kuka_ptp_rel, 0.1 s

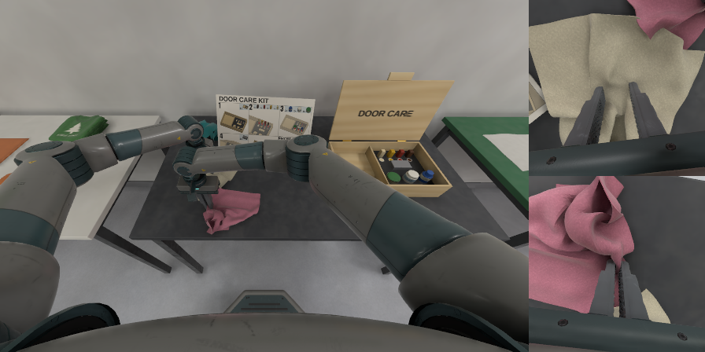R joints 70 -14 -98 71 -107 81 -92, 499 223 15, 0 0 -100, 0 100 0, 7. L joints 70 37 -89 83 -105 77 -68, 656 257 14, 0 0 -100, -91 42 0, 36. Torso joints 764. Base. Head 0 52. Camera 127 1 682, 62 0 -79, 0 -100 0

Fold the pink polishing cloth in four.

R: PTP_REL {A1 -0.04, A2 0.00, A3 -0.08, A4 0.47, A5 -0.09, A6 0.06, A7 0.48}
R: GRIP(6.0)
